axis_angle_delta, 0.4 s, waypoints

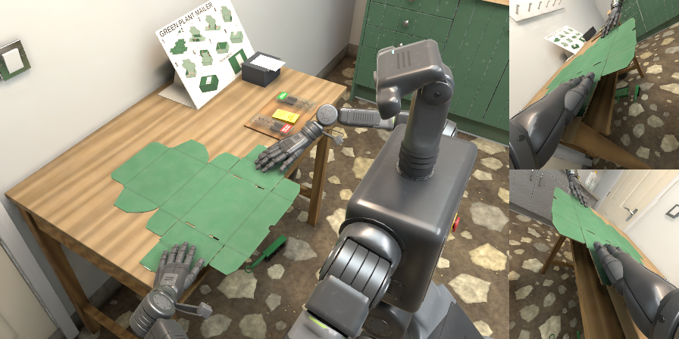R 414 -253 798, 12 28 -95, 47 83 30, 30, tips 56 104 74, 27 144 96, 5 154 99, -18 146 96, -40 122 87. L 419 253 799, 12 -28 -95, -46 84 -30, 30, tips 56 -104 74, 26 -144 97, 4 -154 101, -18 -145 97, -40 -124 84. Base. Camera -45 657 1767, 39 -61 -69, -85 -53 0

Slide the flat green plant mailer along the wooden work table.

right position: 0.8 2.6 2.6; rotation: -0.77 0.35 0.53 3.0; gripper: 2.8; thumb: 0.0 0.0 0.0; index: 0.0 -0.1 0.2; middle: 0.0 -0.4 0.5; ring: 0.2 -0.2 0.3; little: 0.0 0.2 -0.3
left position: -0.1 0.0 -0.2; rotation: 0.70 0.60 -0.38 0.9; gripper: 2.8; thumb: 0.0 0.0 0.0; index: 0.0 0.1 0.0; middle: 0.2 0.5 0.6; ring: 0.1 0.2 0.3; little: 0.0 0.0 0.1
base: 0.0 0.0 0.0
